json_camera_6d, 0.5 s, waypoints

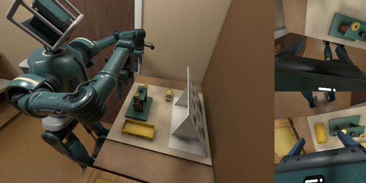R -69 -11 704, -10 81 58, 20 -56 81, 110. L 8 -176 983, -2 78 62, -25 60 -76, 110. Base. Camera 715, 2 -78 -63
{"right": {"position": [-0.069, -0.011, 0.704], "rotation": [-0.976, -0.193, 0.102, 0.195, -0.560, 0.805], "gripper": 0.110}, "left": {"position": [0.008, -0.176, 0.983], "rotation": [0.969, 0.168, -0.182, -0.247, 0.601, -0.760], "gripper": 0.110}, "base": [0.000, 0.000, 0.000]}

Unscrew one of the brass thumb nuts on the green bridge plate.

{"right": {"position": [-0.075, 0.008, 0.702], "rotation": [-0.966, -0.178, 0.187, 0.257, -0.604, 0.754], "gripper": 0.110}, "left": {"position": [0.008, -0.176, 0.983], "rotation": [0.969, 0.169, -0.182, -0.247, 0.602, -0.760], "gripper": 0.110}, "base": [0.000, 0.000, 0.000]}
